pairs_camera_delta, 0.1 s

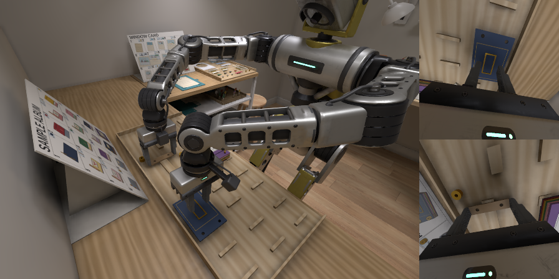R -166 56 663, -2 80 59, 78 -36 51, 84. L -28 155 479, -2 80 60, -78 36 -51, 35. Base. Camera 472, 2 -80 -59

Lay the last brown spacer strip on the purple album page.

R: position x=+3 y=-15 z=-11 rotation rx=+0.0 ry=-0.1 rz=+0.0 grip=-3 | L: position x=+0 y=+0 z=+0 rotation rx=+0.0 ry=+0.0 rz=-0.1 | base forward=+0 left=+0 turn_left=+0.0
